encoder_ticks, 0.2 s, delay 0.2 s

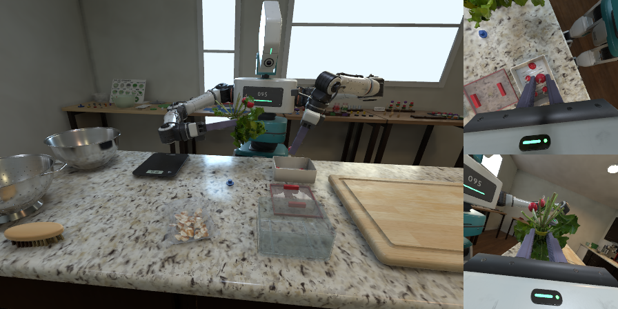R joints 72 35 -75 61 -5 86 -109, 497 -57 196, -34 93 18, 92 29 26, 31. L joints 108 45 -98 89 119 -87 130, 471 173 106, -11 -29 -95, -99 10 9, 26. Torso joints 343. Base. Camera 1276 136 391, -90 -23 -38, -26 97 2
2864,2446,1194,2744,1995,3026,803,31,3276,2555,932,3066,3407,1054,3524,26,343,0,0,2048

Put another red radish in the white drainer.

2864,2447,1194,2745,1996,3025,802,26,3198,2545,926,3064,3370,1098,3435,22,343,0,0,2048
